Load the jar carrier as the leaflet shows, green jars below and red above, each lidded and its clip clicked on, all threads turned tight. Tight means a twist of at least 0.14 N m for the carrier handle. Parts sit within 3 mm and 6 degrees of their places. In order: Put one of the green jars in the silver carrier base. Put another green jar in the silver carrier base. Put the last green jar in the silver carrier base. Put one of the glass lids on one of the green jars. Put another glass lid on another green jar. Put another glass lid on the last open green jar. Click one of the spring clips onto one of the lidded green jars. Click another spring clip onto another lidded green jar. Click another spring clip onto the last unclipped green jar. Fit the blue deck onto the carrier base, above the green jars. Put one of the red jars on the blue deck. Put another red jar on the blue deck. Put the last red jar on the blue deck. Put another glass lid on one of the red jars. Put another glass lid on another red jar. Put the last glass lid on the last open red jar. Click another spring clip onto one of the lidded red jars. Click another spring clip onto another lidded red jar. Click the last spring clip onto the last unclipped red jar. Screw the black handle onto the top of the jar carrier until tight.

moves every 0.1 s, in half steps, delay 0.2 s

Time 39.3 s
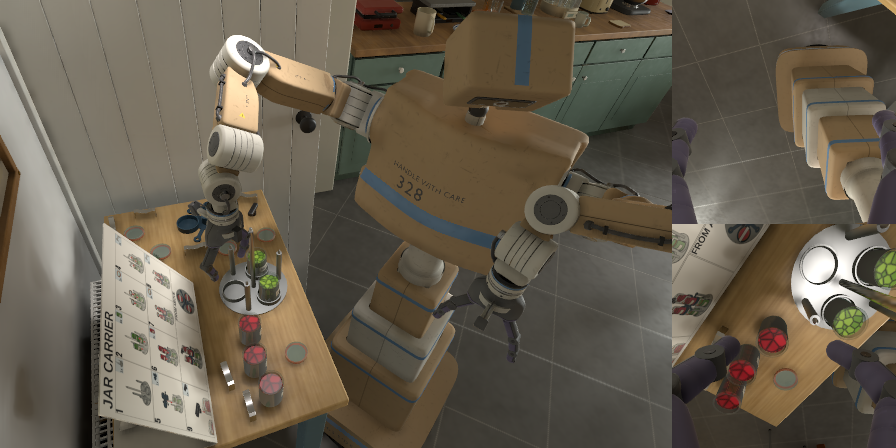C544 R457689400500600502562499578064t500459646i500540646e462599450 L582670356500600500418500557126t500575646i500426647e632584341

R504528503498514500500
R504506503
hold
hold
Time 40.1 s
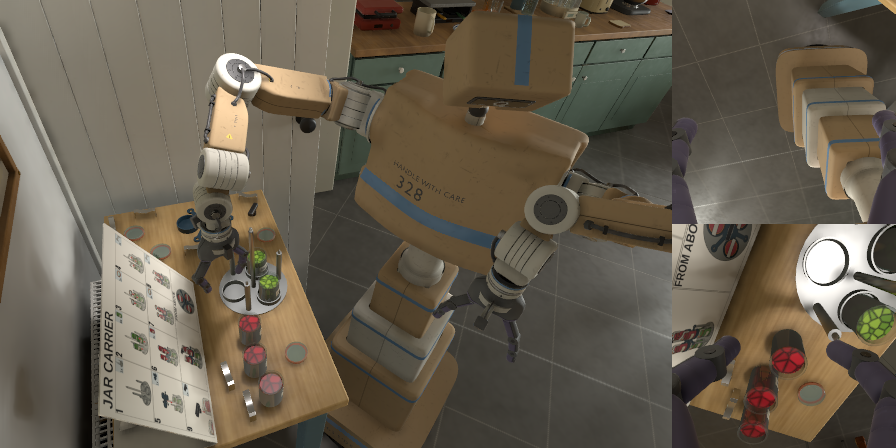C544 R456696400500600500571500571064t500459646i500540646e459604451 L582670357500600500418500558126t500575646i500426647e631584342

B502452490
B503449490
B503453491
B502465493
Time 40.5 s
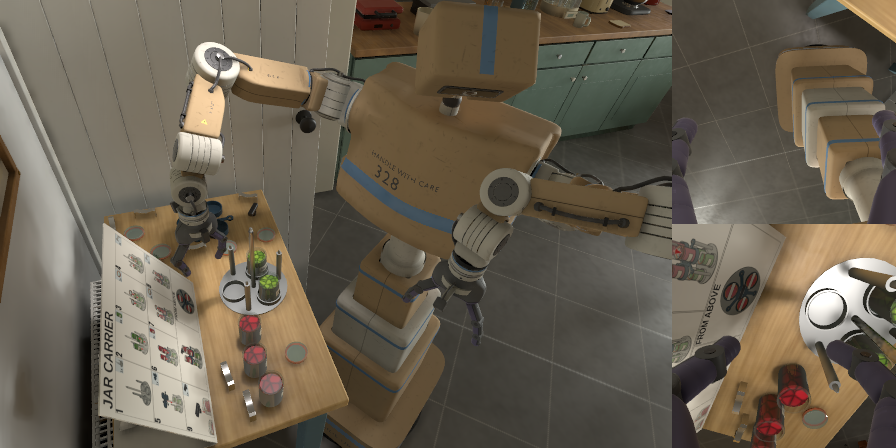C544 R437696414501600500573500569064t500459646i500540646e443604464 L562670368500600500420500560126t500575646i500426647e612583351

B501481496
hold
hold
hold
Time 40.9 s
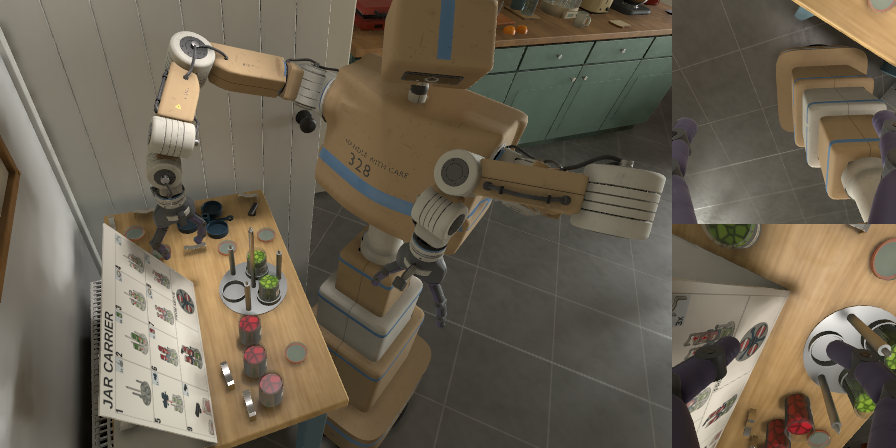C544 R429696421500600500574500568064t500459646i500540646e435604470 L553670373500600500421500561126t500575646i500426647e604584355

hold
hold
hold
hold
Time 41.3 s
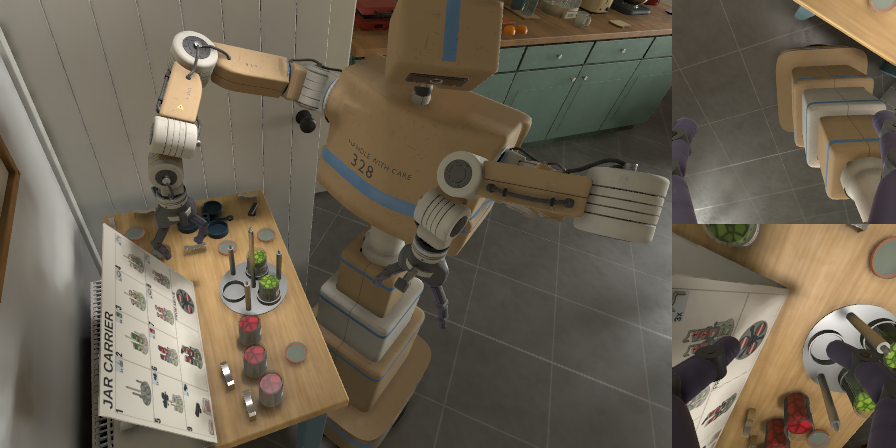C544 R429696421500600500574500568064t500459646i500540646e435604471 L553670373500600500421500561126t500575646i500426647e602584355

R501496504
R493496525
R481496549
R464502565
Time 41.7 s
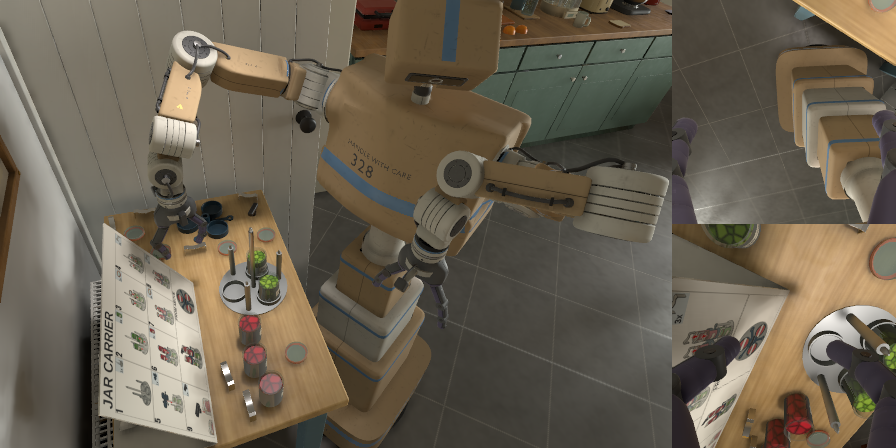C544 R428696423500600500574500568064t500459646i500540646e434604473 L553670372500600500421500561126t500575646i500426647e603584355

R443510567e479520551
R426518538e487530516
R418528504
R427538477e506544442
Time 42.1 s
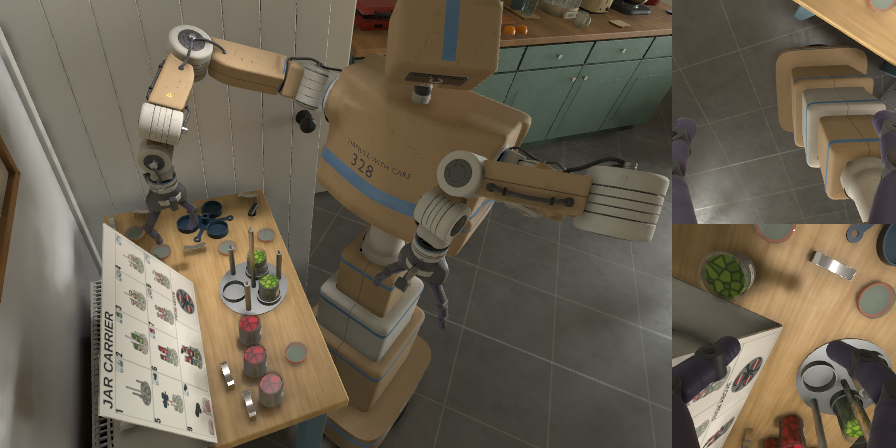C544 R416699434501600500574500568064t500459646i500540646e430608483 L553670373500600500421500561126t500575646i500426647e603584355

R441546465e513552427
R466548472e510554443
R485542483e509546461
R495526493e504530478
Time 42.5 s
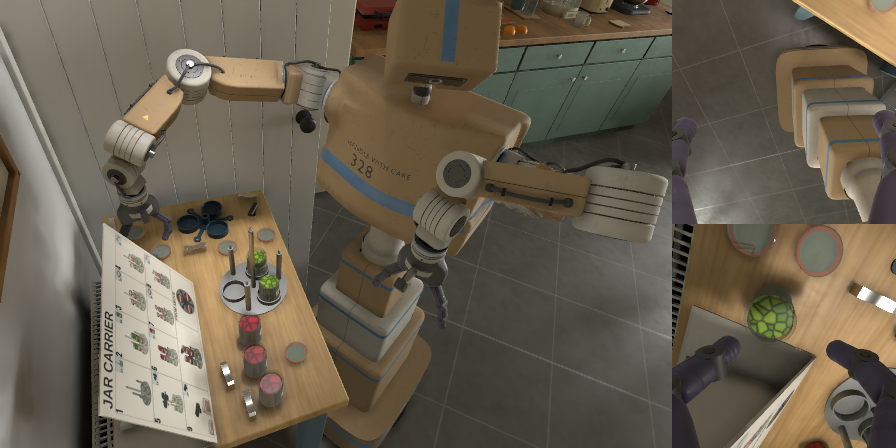C544 R403708429501600501574499568064t500459646i500540646e432617471 L553670372500600500421500561126t500575646i500426647e603584355

hold
hold
hold
hold
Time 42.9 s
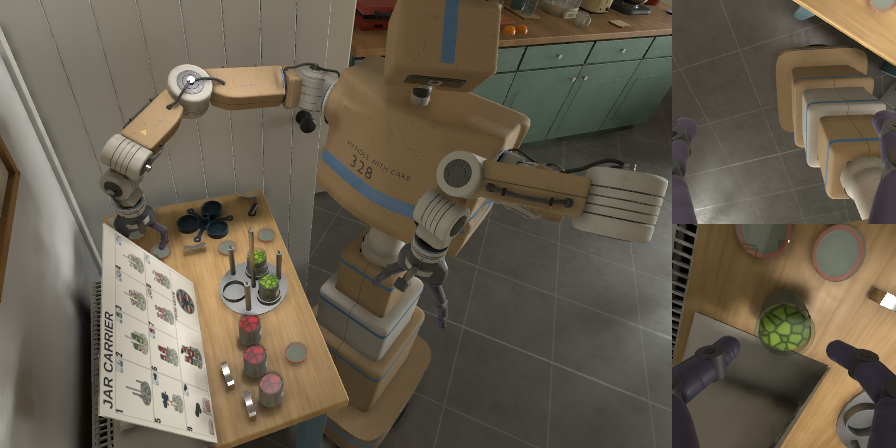C544 R402712428500600500574500568064t500459646i500540646e432621469 L553670373500600500421500561126t500575646i500426647e603584356

hold
R503498505
hold
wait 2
R506516503
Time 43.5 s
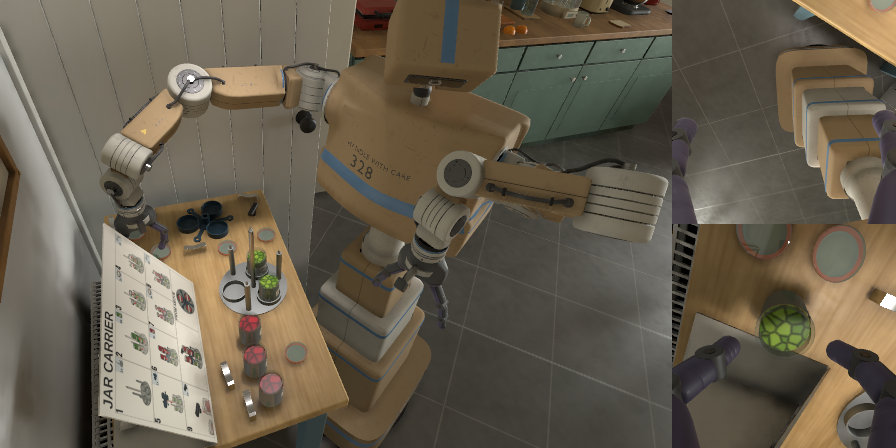C544 R402712428500600500574500568064t500459646i500540646e432621469 L553670373500600500421500561126t500575646i500426647e603584356

R506536503
R506538501
R504530501
R504520503
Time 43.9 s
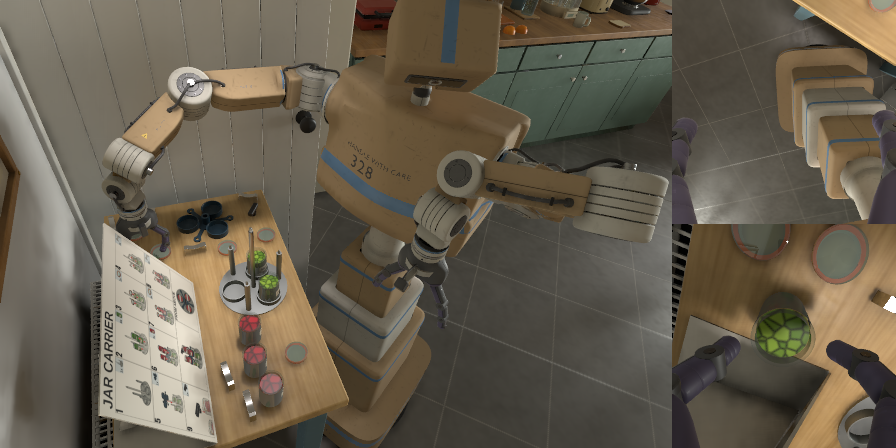C544 R402718428500600500573499568064t500459646i500540646e432625468 L553670373500600500421500561126t500575646i500426647e603584356

R504514503
hold
hold
hold
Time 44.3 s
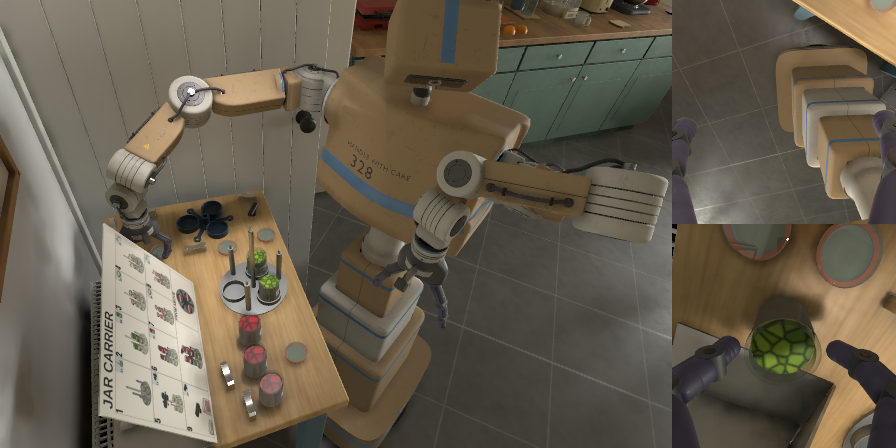C544 R402723429501600500574499568064t500459646i500540646e433627468 L553670373500600500421500561126t500575646i500426647e603584356

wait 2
Rt500505500i500495500
hold
Rt500505500i500495500
Rt500505500i500495500
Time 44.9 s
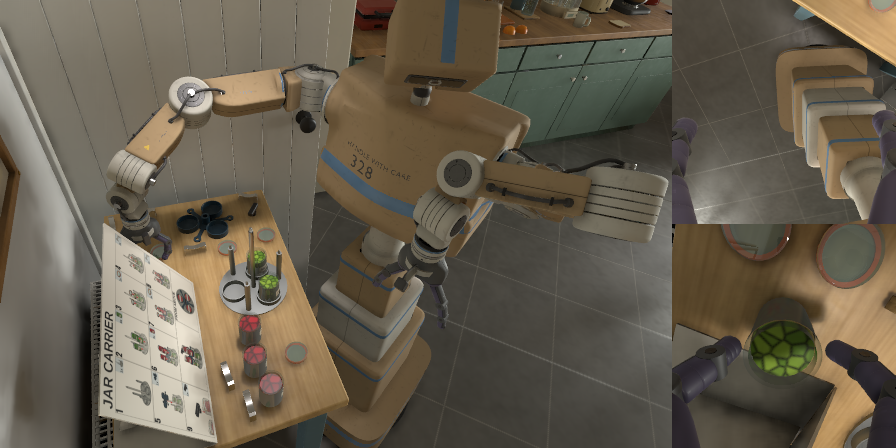C544 R402722428500600500574500568057t500463646i500537646e432627468 L553670373500600500421500561126t500575646i500426647e603584356

Rt500505500i500495500
Rt500499500i500495500
Rt500501500i500499500
Rt500507499i500490498
Rt500515497i500481495
